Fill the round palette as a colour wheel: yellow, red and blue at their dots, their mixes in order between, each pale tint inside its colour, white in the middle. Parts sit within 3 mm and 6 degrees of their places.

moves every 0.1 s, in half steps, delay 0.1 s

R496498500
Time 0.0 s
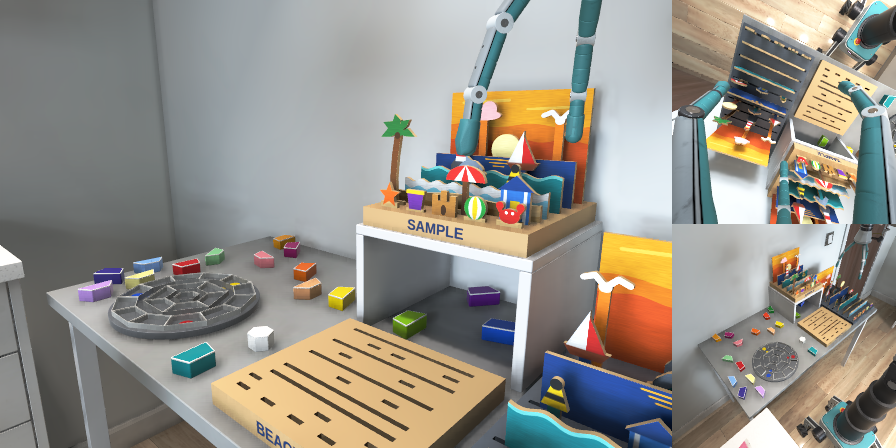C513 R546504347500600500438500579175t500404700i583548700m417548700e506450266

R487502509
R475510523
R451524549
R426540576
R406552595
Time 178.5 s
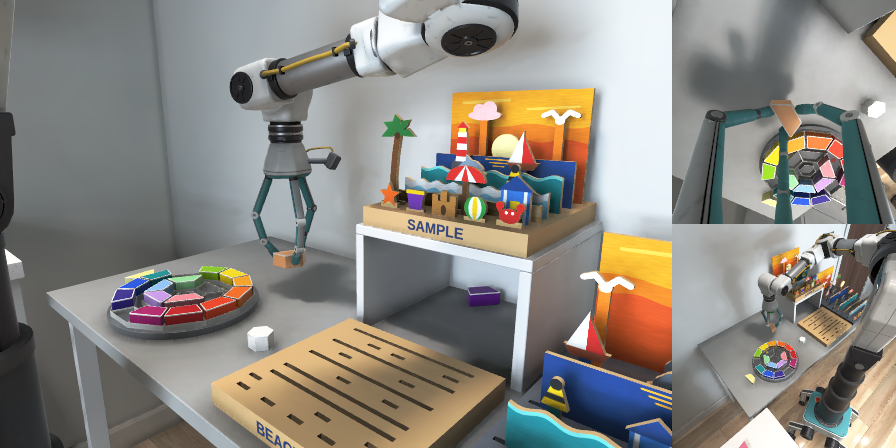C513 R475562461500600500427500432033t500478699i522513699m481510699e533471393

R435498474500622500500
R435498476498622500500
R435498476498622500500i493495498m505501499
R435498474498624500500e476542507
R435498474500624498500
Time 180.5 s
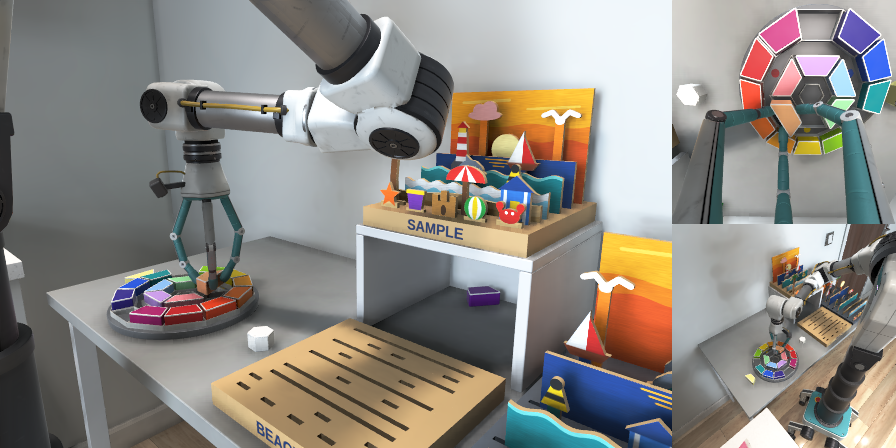C513 R445571449500600500473500596033t500478699i523513699m481510699e517498393

R496526500
R496518498i492496498m504498499e502500496
hold
hold
R498500500
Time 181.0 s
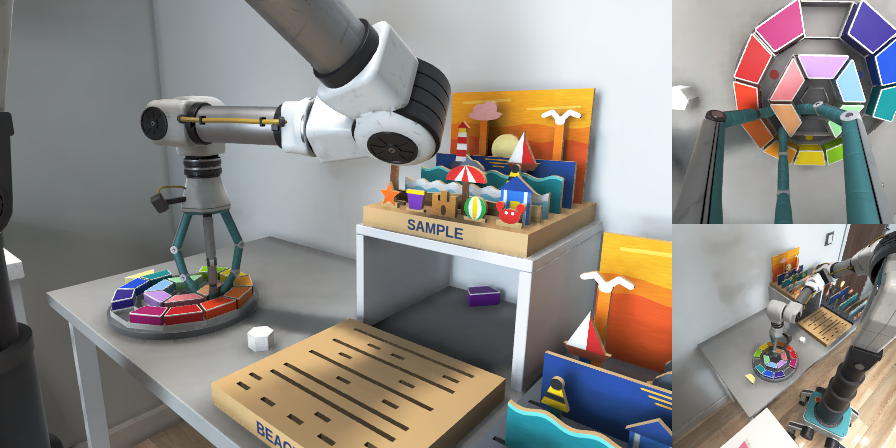C513 R445575449500600500472500596033t500478699i523513699m482509698e516498393

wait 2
Ri494496499m503500500
R498498498t500501500i498499500m501500500
R498494498t500499500i501500500m499500500
R498488498t500498500i501501500m498501500
R498472500t500497500i501501500
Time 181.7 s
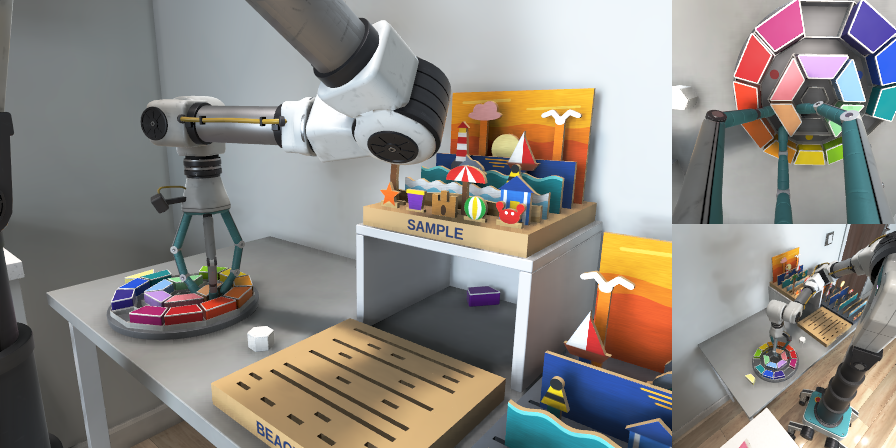C513 R445574449500600500472500596034t500478699i524514700m481509699e516498393

R494458502t500497500i502501500m498502500
R481452511500494500500t500494500i504502499m494504500
R465454522500486500500t500494501i503502500m494505501
R435468546500474500500i501501500m495504501
R410482565500466500500
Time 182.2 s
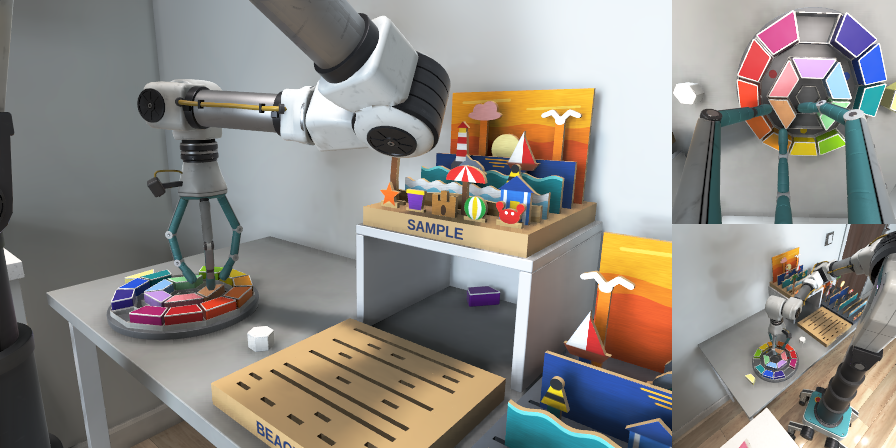C513 R442567452500600500468500595048t500470699i528516699m475514699e514496399

R393492576500460500500t500499500m499501500
R385496580500456500500m499501500
R385498582500456500500
R385498582500456500500e397476586
R387498582502456500500e395472580
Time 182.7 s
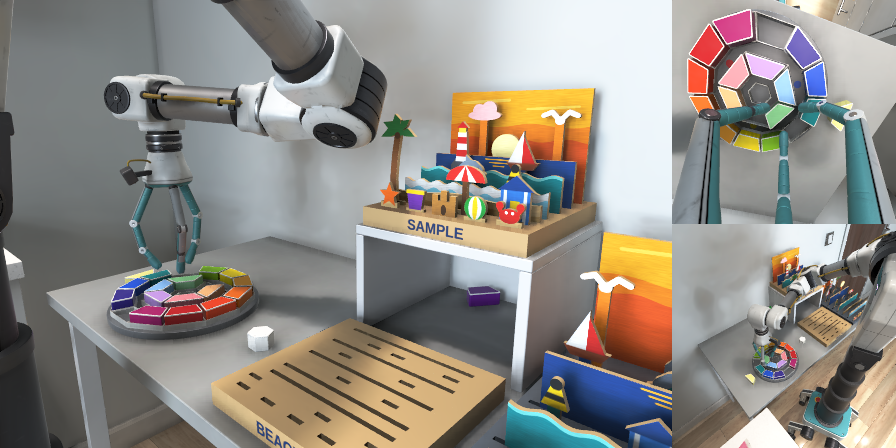C513 R418565469500600499439501580050t500469700i527516699m473515699e493494419

R393500576502458500500
R412510561502466500500
R435518544502476500500
R463518524502486500500
hold
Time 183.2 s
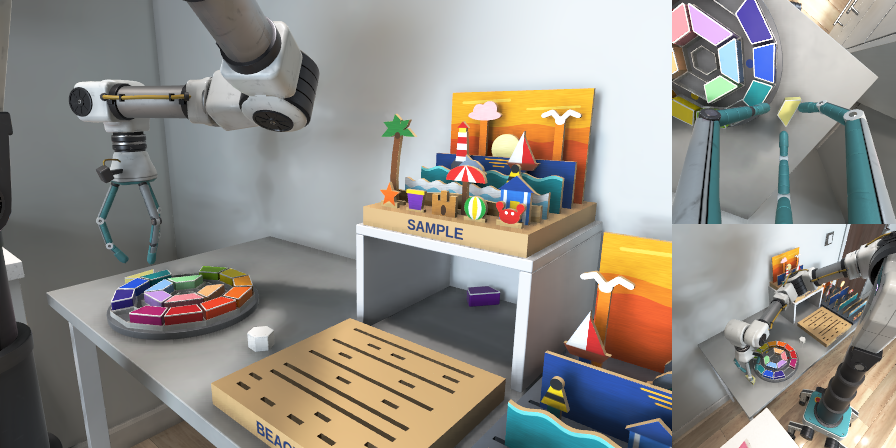C513 R402568481501600499424501565050t500469700i527516699m473515699e476491429

hold
hold
hold
hold
hold
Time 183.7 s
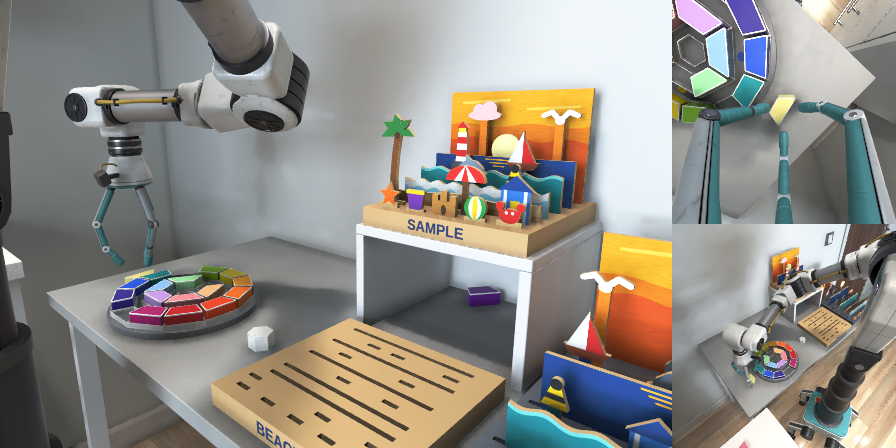C513 R401568482500600500422500563050t500469700i527516699m473515699e476491429

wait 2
R498526498t500497500i502501500m498502500
R498550500
R498560498
R498548500
R498528498
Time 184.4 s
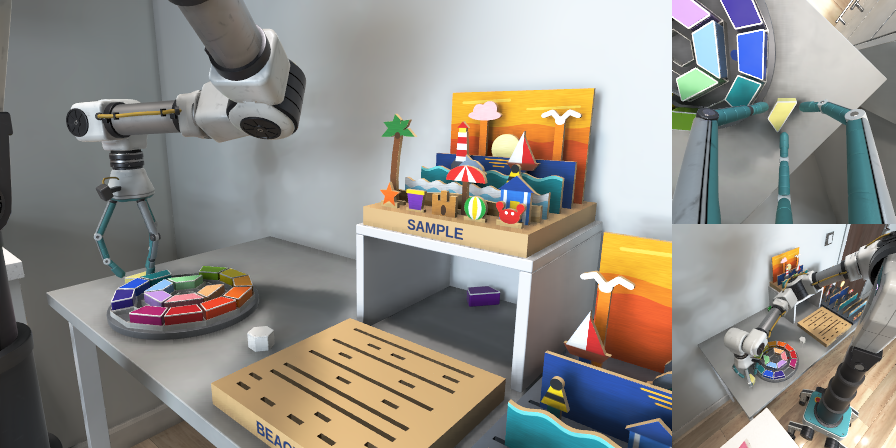C513 R401577482500600500422501563055t500466700i529517699m471517699e474494428

R498512500
hold
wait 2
Rt500503500i498499500m502498500
Rt500509500i493496500m507496500
Rt500512500i490494500m510494500
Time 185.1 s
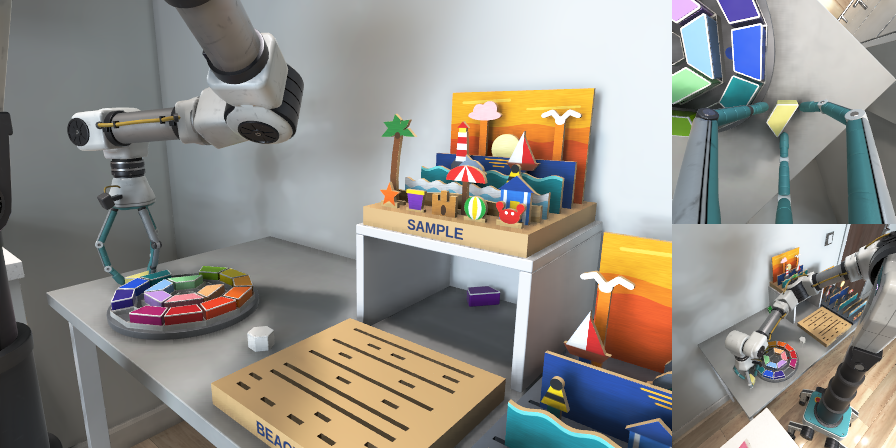C513 R401578482500600500422500563052t500468700i528516699m472516699e473495427

Rt500511500i490494500m510494500
Rt500503499i496497499m504497499
Rt500505498i496496498m504496498
R498496498
R498476498t500509498i495495498m506495498
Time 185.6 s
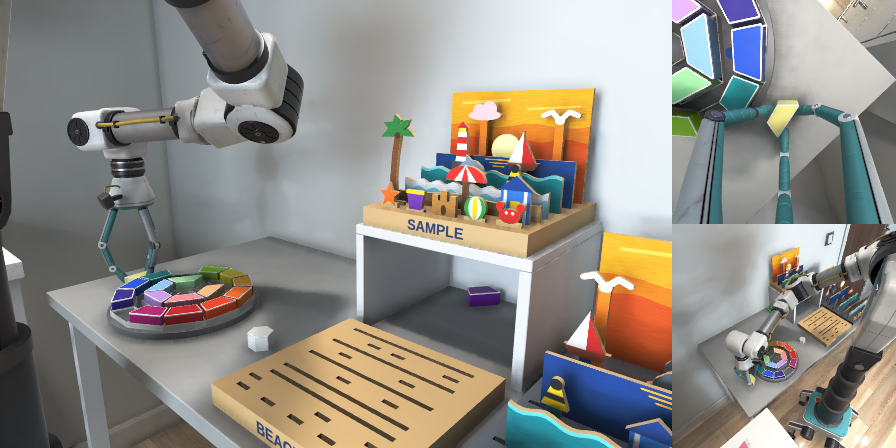C513 R401578482500600500422500563035t500475699i520512699m480512699e474495427

R500452498500502500500m505495499
R510430493500516500500
R527422484500536500500e544482497
R554428471500568500500i496494499m504493499
R578440460500594500500
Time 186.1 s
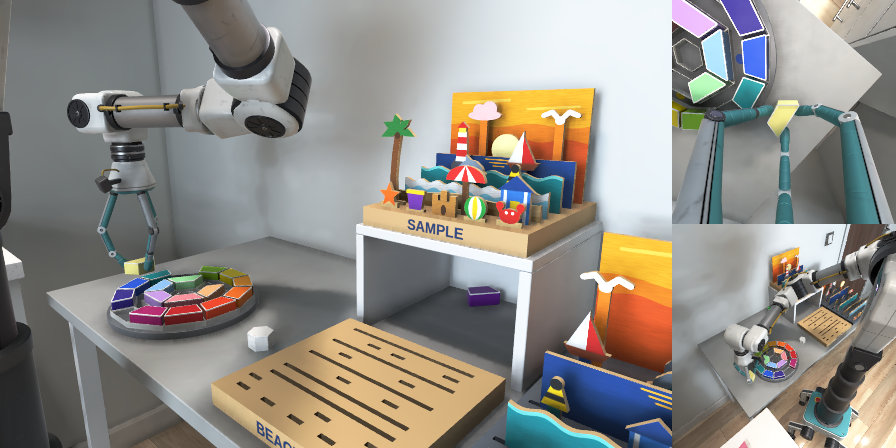C513 R404568481500600500431500572034t500476699i519512699m481513699e480492427

R595462453500612500500
R599480448498620500500
R601492448498622500500
R599498448498624500500e567542418
R597504450498622498500i497493499m503494498
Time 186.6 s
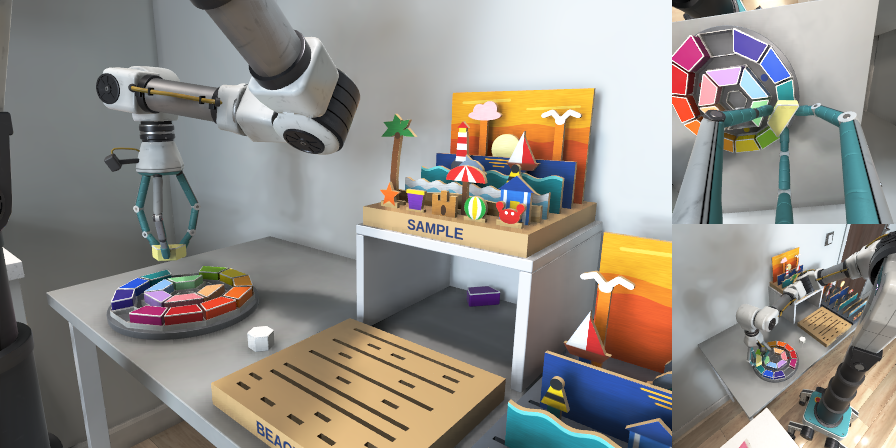C513 R424561471499600500503500600033t500476699i519512699m481512700e496501412

R593510453498616498500e561526421
R574522462500594498500e556510437
R556528471500568498500e543504454
R529524484500540498500e526502471
hold
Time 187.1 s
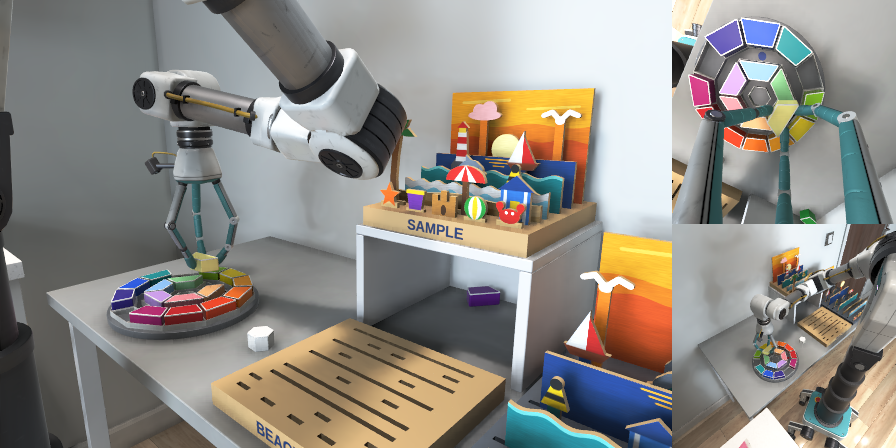C513 R440565463500600500567500575034t500475699i519512699m481512699e506504399

hold
R498500498
hold
hold
R498518498
R498534496
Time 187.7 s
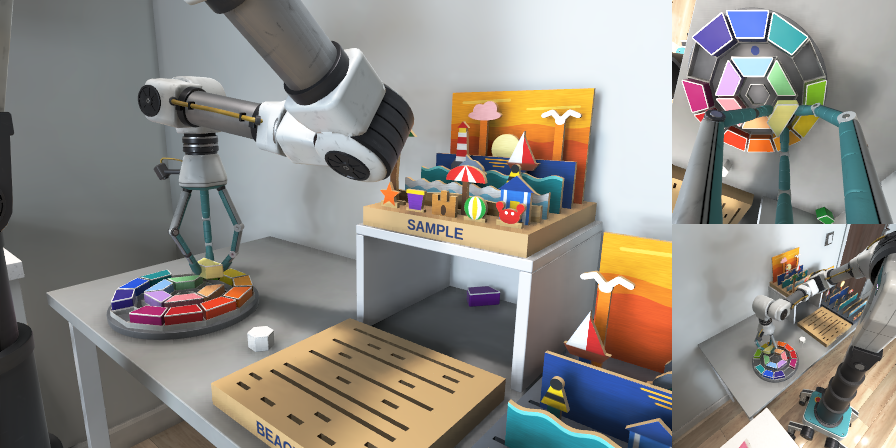C513 R441567463500600500570500571034t500475699i519512699m481512699e506504399

R496542496500502500500
R496534498
R498524500
R498518500
hold
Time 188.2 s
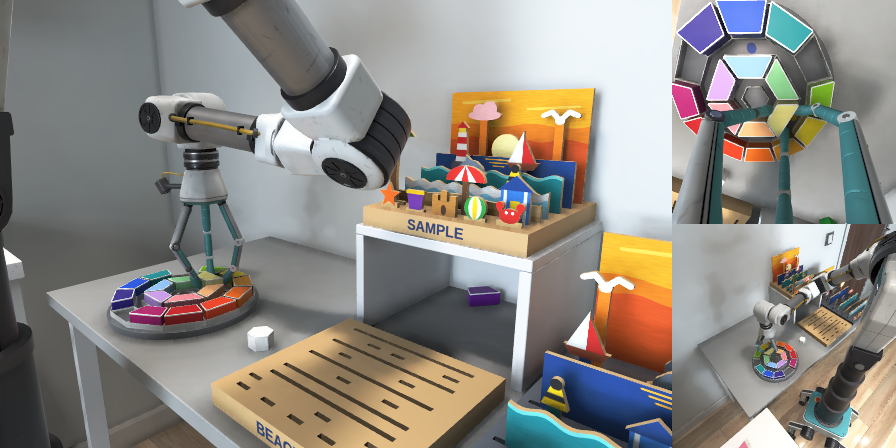C513 R441574462500600500571500571034t500475699i519512699m481512699e505507397

hold
hold
hold
hold
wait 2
Rt500506499i498496499m501495499
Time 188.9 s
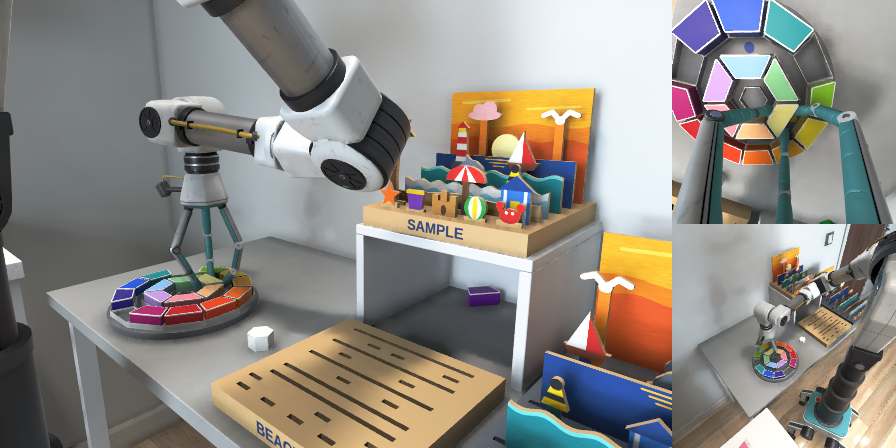C513 R441574463500600500571500571033t500475700i519511699m481512699e505507397

R498500498t500502500i499499500m500498500
R498496498t500499500i501500500m499500500
R498490498i501501500m499501500
R498474498t500499499i502501500m498501500
R500456498500498500500t500498500i503501500m497501500
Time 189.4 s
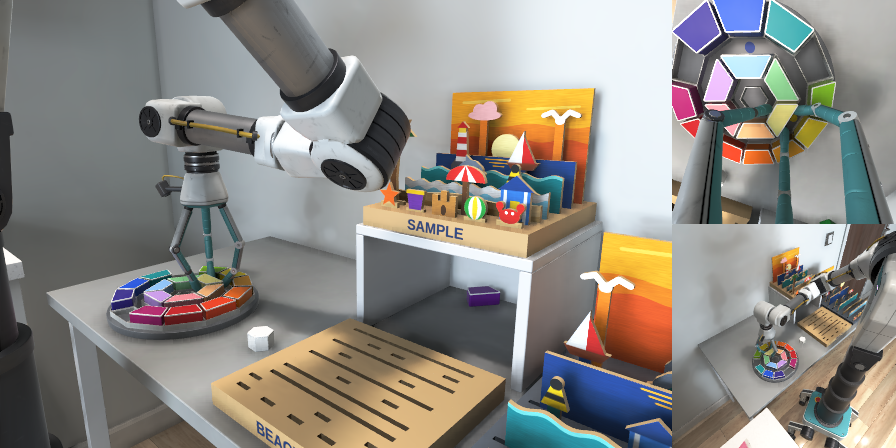C513 R441573462500600500571500571037t500473700i520512699m480513699e505506397

R510442501498488496500t500495500i506503500m494503500
R528440502497476490500i506503500
R556450505493452478500m496502500e532436538
R584468505488430467500e543410549
R612486508478408457500e543396555
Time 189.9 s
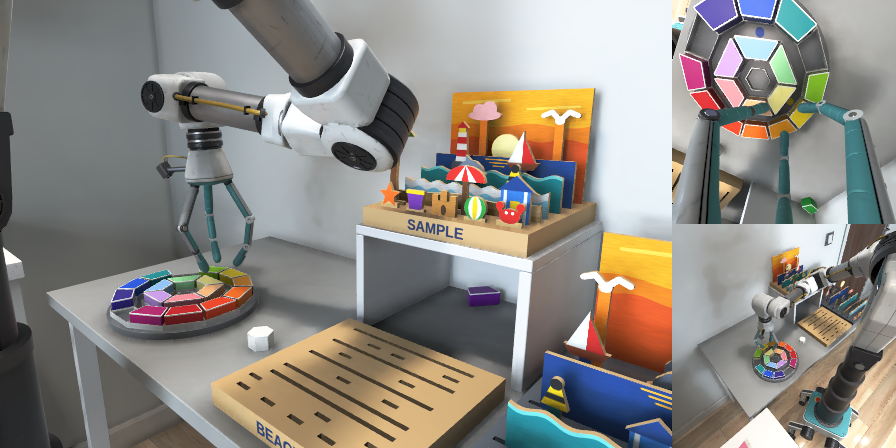C513 R452563463513599498547496588050t500468700i527516699m474516699e510497403

R630504509469396452500e539388556
R642514510459392452500e523402551
R646520512449392451500e512420543
R648522511439394452500e500440538
R648524511431396452500e492454534
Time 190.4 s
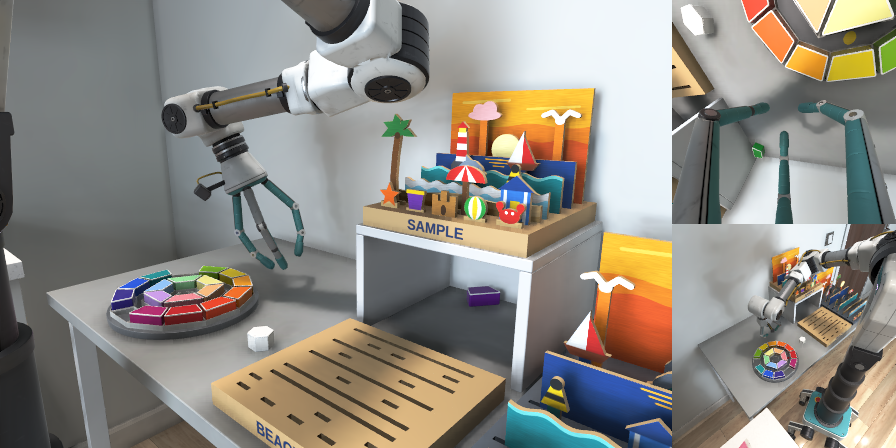C513 R481566465547588492481519596050t500468700i527516699m474516699e514479413

R650526511423402453500e484464535
R650528513418410455500e478472533
R645530514416420459500
R639528514420432461500e471504522
R619526513434448468500e473516514
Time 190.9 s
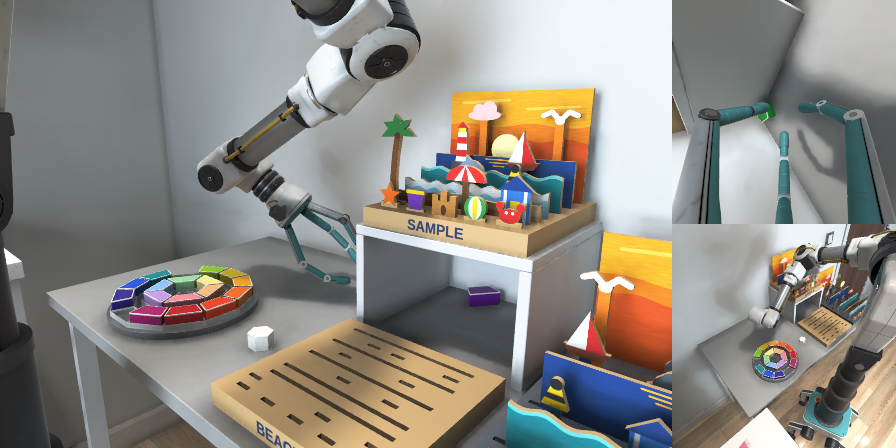C513 R514570467577562488448573544050t500468700i527516699m473516699e509474420

R592524509449462475500
R556514507469478484500
R526506503
R508498500496496498500
R500498498
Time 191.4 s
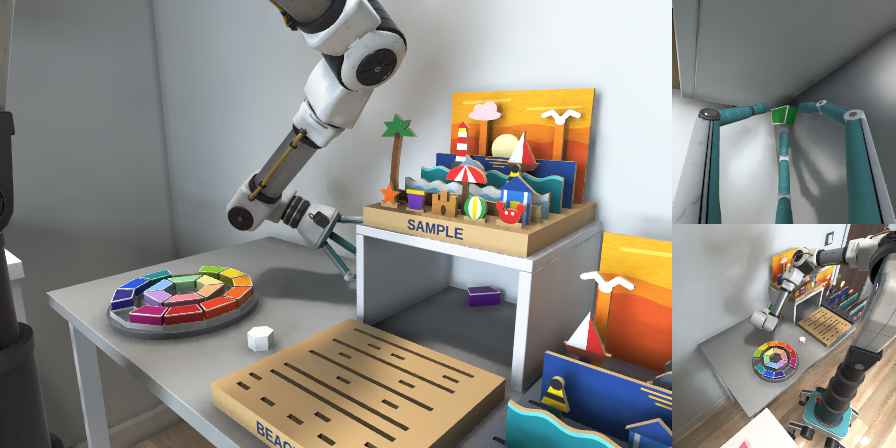C513 R527573469586550488452586517050t500468700i527516699m473516699e506476421

hold
hold
Rt500495499i505503500m494503500
Rt500490499i509505500m490505500
Rt500491500
hold
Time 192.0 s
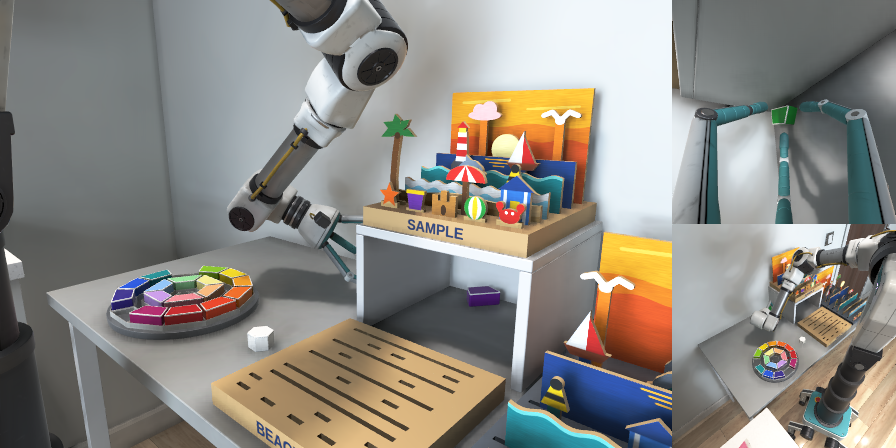C513 R528573469586551489452586517065t500461699i533519699m467519699e507476421

hold
hold
R508500500496498498500
R528508504488496493500
R542514508484494491500
R545516511483494489500
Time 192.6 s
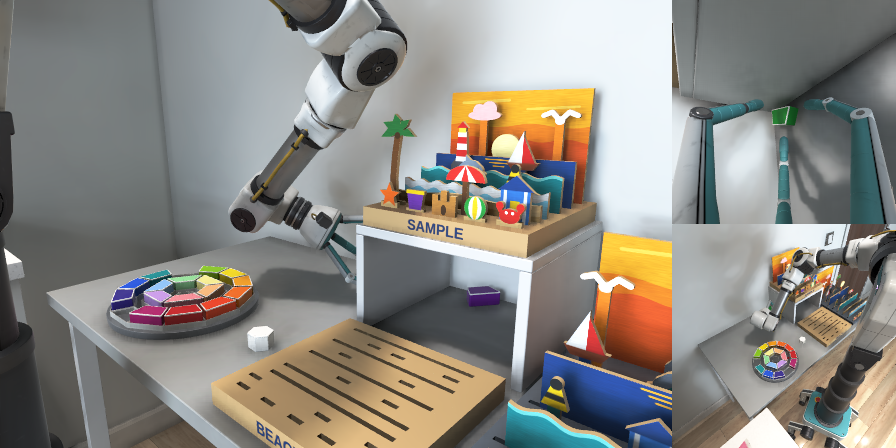C513 R530574469587549488453587513070t500458700i536521699m464521699e505477421

R536512508
R520506503
R508500500498498498500
hold
hold
